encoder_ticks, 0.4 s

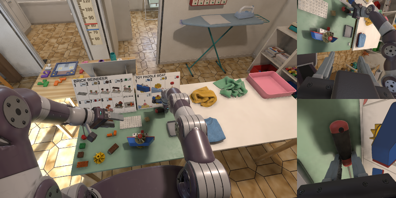R joints 6 88 8 40 -8 36 91, 613 -268 18, 13 -10 -99, 99 0 13, 28. L joints 8 -3 34 119 69 50 -62, 365 69 355, 16 -70 -70, -4 -71 70, 60. Torso joints 772. Base. Camera 19 -15 903, 63 -12 -77, -19 -98 0
2118,3049,2135,2507,1953,2462,3081,28,2137,2018,2440,3399,2827,2620,1339,60,772,0,0,2048

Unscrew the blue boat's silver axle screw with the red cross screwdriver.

2104,2724,2313,2706,2006,2408,3047,0,2096,2038,2459,3385,2879,2594,1315,60,768,0,0,2048
